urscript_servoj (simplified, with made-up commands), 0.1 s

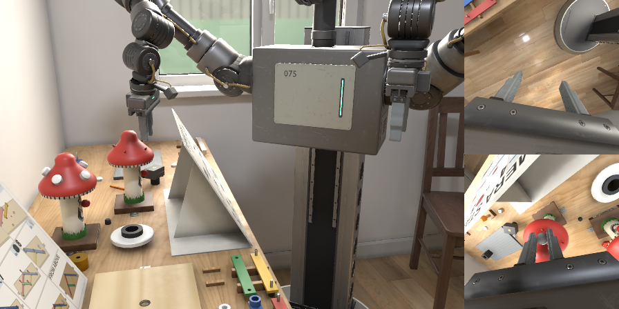R joints -23 135 26 137 -66 30 -126, 327 -405 227, -16 -12 -98, 95 24 -18, 20. L joints 146 36 -115 130 -69 41 -90, 381 240 313, 0 0 -100, -100 3 0, 72. Torso joints 627. Camera 1247 305 518, -86 -42 -30, -44 90 -1
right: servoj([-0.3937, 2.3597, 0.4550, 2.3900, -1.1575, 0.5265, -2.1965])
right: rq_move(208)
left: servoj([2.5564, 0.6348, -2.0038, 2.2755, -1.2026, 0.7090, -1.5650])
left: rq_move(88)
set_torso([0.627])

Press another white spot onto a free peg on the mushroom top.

right: servoj([-0.4157, 2.3466, 0.4578, 2.3977, -1.1517, 0.5044, -2.2091])
right: rq_move(254)
left: servoj([2.5557, 0.6373, -2.0045, 2.2775, -1.2022, 0.7075, -1.5653])
